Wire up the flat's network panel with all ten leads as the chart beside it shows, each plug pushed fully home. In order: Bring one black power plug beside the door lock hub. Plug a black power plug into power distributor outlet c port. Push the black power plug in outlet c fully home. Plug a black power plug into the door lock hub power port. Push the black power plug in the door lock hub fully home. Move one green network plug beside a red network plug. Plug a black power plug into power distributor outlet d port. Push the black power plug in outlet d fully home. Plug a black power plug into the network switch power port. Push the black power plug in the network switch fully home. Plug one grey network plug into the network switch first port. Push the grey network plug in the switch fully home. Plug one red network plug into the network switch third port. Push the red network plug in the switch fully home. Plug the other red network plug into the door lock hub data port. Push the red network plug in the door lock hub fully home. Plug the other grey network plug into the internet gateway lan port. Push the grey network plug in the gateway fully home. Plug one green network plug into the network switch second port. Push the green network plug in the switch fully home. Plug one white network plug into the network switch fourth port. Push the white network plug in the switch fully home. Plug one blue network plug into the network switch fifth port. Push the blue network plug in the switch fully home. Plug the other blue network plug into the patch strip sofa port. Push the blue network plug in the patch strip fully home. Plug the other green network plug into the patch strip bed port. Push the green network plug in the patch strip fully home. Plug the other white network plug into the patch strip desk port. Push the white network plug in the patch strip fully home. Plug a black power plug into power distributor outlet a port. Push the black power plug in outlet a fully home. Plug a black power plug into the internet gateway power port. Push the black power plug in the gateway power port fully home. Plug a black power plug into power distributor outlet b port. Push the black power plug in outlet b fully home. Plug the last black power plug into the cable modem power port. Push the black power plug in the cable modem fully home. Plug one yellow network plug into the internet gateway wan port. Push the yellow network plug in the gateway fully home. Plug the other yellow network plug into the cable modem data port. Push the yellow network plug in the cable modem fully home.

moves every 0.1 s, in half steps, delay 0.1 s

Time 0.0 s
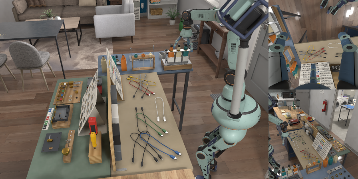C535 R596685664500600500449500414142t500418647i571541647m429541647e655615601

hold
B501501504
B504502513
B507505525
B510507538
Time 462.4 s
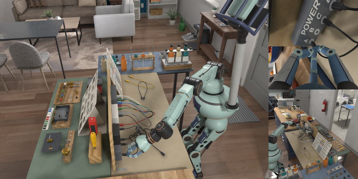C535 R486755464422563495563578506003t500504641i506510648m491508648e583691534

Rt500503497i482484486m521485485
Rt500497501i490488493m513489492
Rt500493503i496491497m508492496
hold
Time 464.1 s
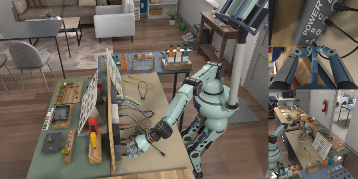C535 R485754463423563495563578506004t500499643i507512648m491511649e583692534

R471508505
R469508505
R468508507
R468506509
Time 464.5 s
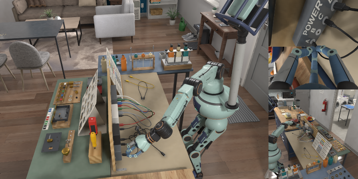C535 R485754463423563495563578506004t500499643i507512648m491511649e583692534

R468504507
R469504505i491486494
R471506503
R471508501
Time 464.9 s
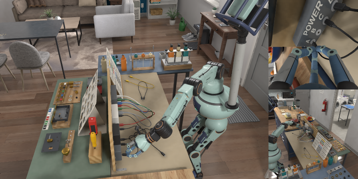C535 R485754463423563494563577506004t500499643i507513648m491511649e583692534

R471508503
R470508507
hold
hold
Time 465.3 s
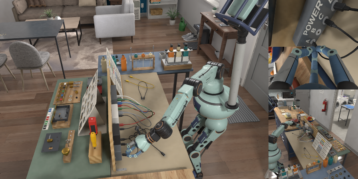C535 R485754463423563494563578506004t500499643i507513648m490511649e583692534

R474508508
R476508510
R478508512
R477508514
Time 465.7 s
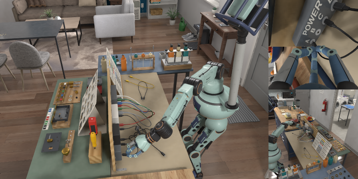C535 R486754464423563494563578506003t500499643i506511648m490510649e583691535

R473508514t500501500
R472508511t500499501i494490496m509491495
R468506511i494490496m509491496
R466506510t500499501
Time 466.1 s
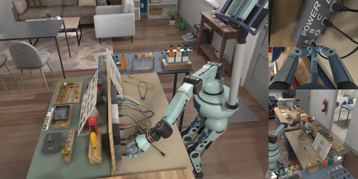C535 R486754464422563494562578506003t500499644i506510648m490510648e583689535

Rt500502499i490489494m511489494
R473508505
hold
hold
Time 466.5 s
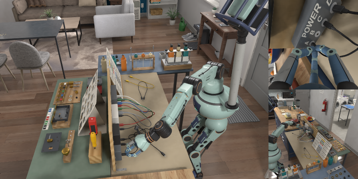C535 R485754465422563494563578506003t500499644i508510649m491511648e582690535

R473506505
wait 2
R487506502500500502500
R502504498i489490493m511490494
R506502499t500497500i494493495m506492495
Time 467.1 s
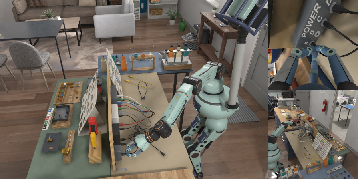C535 R485755465423563494563578506002t500499644i508509649m492510648e582690535

R506500501500500500500t500490502i502498498m498498498
R506496501t500485502i508502499m493502499
R508494499502500500500m492503500
R512490500i507503500
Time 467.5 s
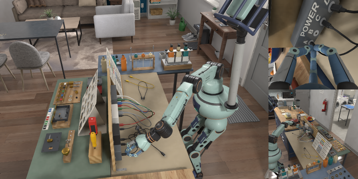C535 R486754465423563494563578506011t500486646i511507646m489507646e583687535

R516486501502498498500
R522480504505492497500
R530476505509484497500t500497500i503502500m497502500
R535474508514468500500
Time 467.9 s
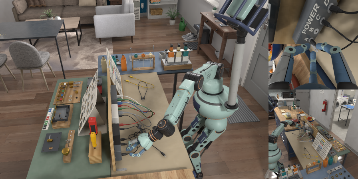C535 R491751465423564493563577511020t500482647i516509646m484509647e585677537

R541476511520452501500
R542480515520444501500
R540486517516442501500
R540492517513440498500
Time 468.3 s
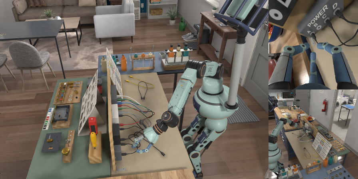C535 R499747467427565478554575539026t500479647i518510646m482510647e587663543

R538498517509442495500
R528502515501460492500
R518504511494474489500
R513504508490482488500
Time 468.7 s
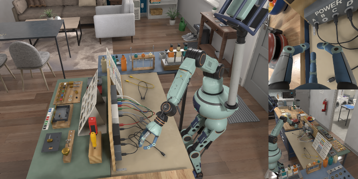C535 R507746470442568455536571561026t500479647i518510646m482511647e586652553

R512504510490484486500
R516506511490482486500
R520510516490470488500
R527512519488454488500
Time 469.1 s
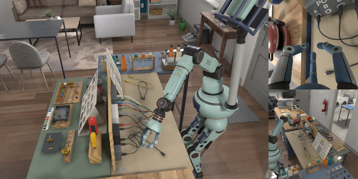C535 R511747471456570444535571561026t500479647i518510646m482511647e584649558

R531512520491444492500
R533516522496440497500
R531518522500438500500
R531520522500436502500
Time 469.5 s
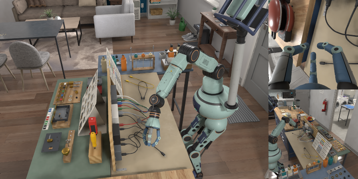C535 R518749475484567428514574566026t500479647i518510646m482511647e578651563

R531522520500438502500
R531524520500438502500
R530530517500438502500
R530536515502440500500
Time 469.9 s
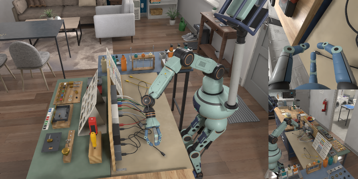C535 R526753479518567428481574565026t500479647i518510646m482511647e571658565

R529542509504452499500
R524546502502466498500
R516542499502482498500
R509532497502494498500
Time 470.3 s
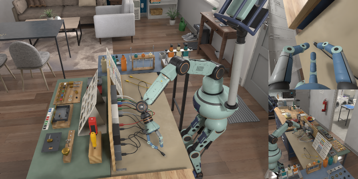C535 R534763482543568441458573554026t500479647i518510646m482511647e566673560

R504516499500498498500
hold
hold
hold
